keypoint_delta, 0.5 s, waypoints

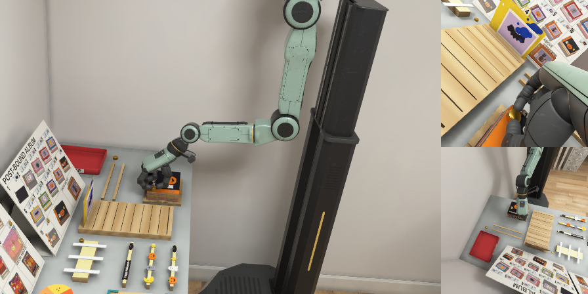R -129 1021 1581, -2 100 -1, -97 -3 -26, 7, tips 22 37 128, 24 73 130, 8 54 75, -13 51 67. Base. Camera 1071, 6 46 89, 99 -12 0

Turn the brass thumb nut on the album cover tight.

R503501499491500494503500513t501504499i501495498m500500500r500500500
